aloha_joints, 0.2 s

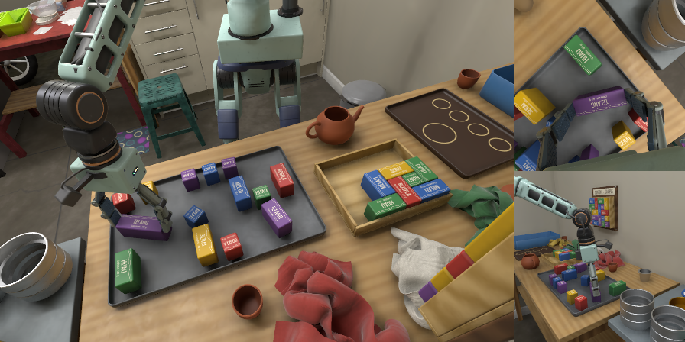R joints 21 60 3 57 -1 56 -12, 677 -228 850, 11 -1 -99, -13 -99 0, 106. Torso joints 336. Camera 982 67 1352, -65 -7 -75, -2 100 -8
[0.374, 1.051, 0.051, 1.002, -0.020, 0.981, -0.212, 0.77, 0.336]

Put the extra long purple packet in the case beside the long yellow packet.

[0.375, 1.039, 0.051, 1.003, -0.019, 0.991, -0.212, 0.75, 0.336]
